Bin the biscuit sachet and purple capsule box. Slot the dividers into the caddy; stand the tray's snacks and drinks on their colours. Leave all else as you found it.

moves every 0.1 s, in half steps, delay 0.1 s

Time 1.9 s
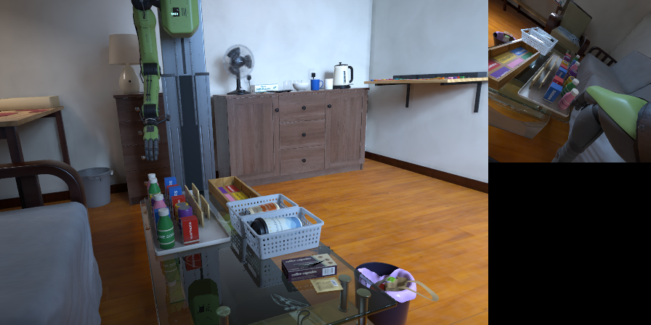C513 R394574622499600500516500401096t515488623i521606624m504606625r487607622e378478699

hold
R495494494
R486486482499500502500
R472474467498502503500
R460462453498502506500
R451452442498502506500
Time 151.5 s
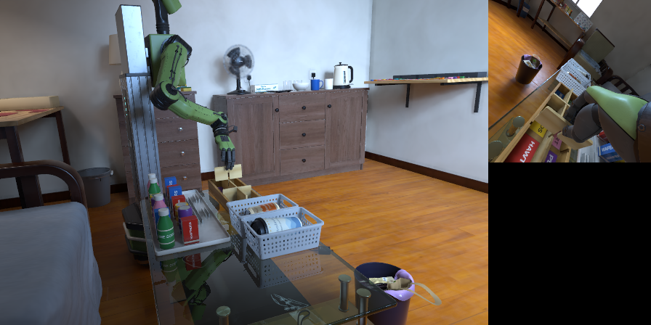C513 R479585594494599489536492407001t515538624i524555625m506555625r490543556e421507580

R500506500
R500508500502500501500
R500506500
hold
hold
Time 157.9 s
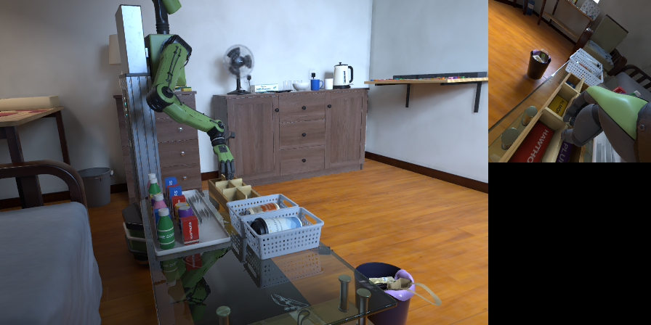C513 R478596596499600503536503407014t515532625i524560625m506562625r490540566e417508582

Ri500502500
hold
R497512500i500503501
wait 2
R497514500
R497518500i501504502
R497518500503500502500
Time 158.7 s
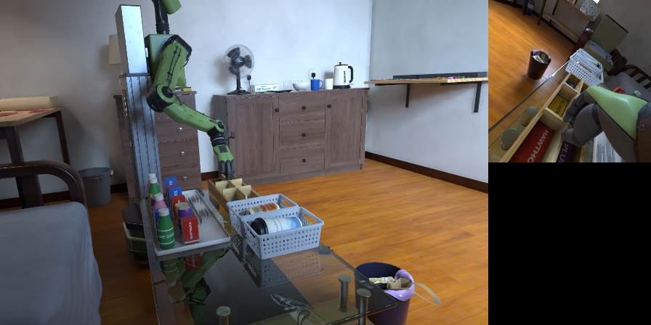C513 R478596596499600503536503407014t515532625i523560625m506561625r490540566e417508582

Rm500501501
Ri501505501
hold
Ri501506501
hold
R499516502t500496500i501510502m500505501
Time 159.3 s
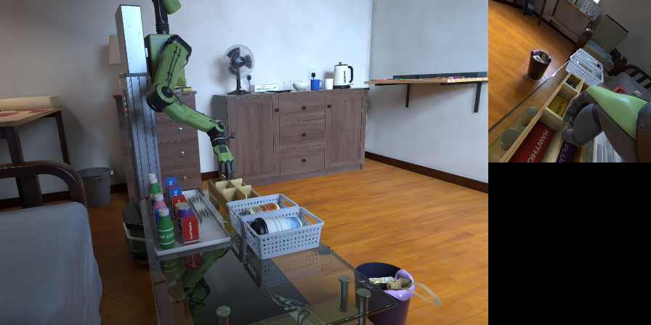C513 R478596596499600503537503407013t515532625i523560625m506561625r490540566e417508582

R499506502502500501500t500485499i501520501m500515501
R497492500500500500500t500482499i501524501m500519501
R498472499497498498500t500489500i501518500m500517500
R498452503495496496500t500497500i500500499m500503499
R498454503493498500500t500502501i499493500m500496500
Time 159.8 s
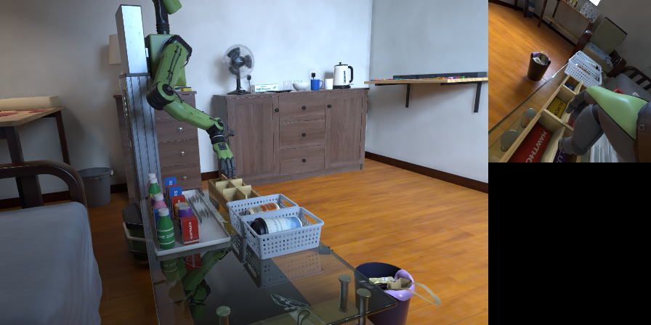C513 R478591596500600502538502407051t515516624i524583626m506581625r490540566e417506580

R499466502492498501500t500502500
R502482501i500496500
hold
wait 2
R500498500
R500486500e500486500
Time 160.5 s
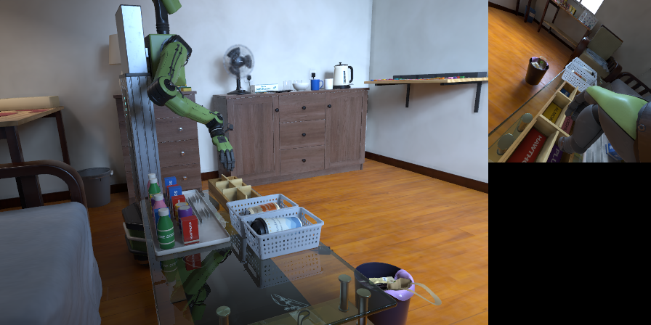C513 R478585596500600498539498408042t515519624i524575625m506575626r490540566e420502577

R500472500e499470502
R500458500e500458500
R500448500e502450497
R501444498e505446494
R501448498e504450495
